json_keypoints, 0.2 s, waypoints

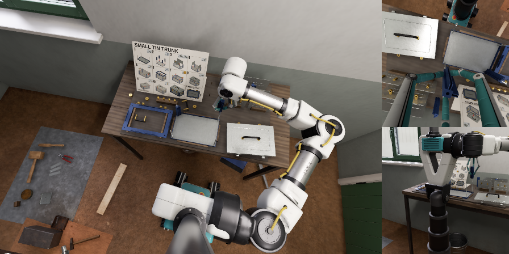R 506 -10 197, 0 1 -100, 18 98 1, 13, tips 0 -10 199, 13 8 199, -12 8 199. Base. Camera 44 10 1050, 34 11 -93, 29 -96 0
{"arm": {"points": [505.7, -10.7, 317.2, 503.1, -26.6, 197.1, 509.0, 6.4, 197.3], "thumb": [0.0, -10.1, 198.7], "index": [13.0, 7.7, 199.2], "middle": [-11.9, 7.8, 199.0]}, "base": [0.0, 0.0, 0.000]}

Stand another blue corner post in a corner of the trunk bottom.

{"arm": {"points": [505.4, -11.1, 309.8, 503.8, -20.4, 189.7, 507.1, -0.7, 189.8], "thumb": [0.0, -6.1, 197.7], "index": [4.0, 3.6, 196.2], "middle": [-3.9, 4.8, 195.9]}}
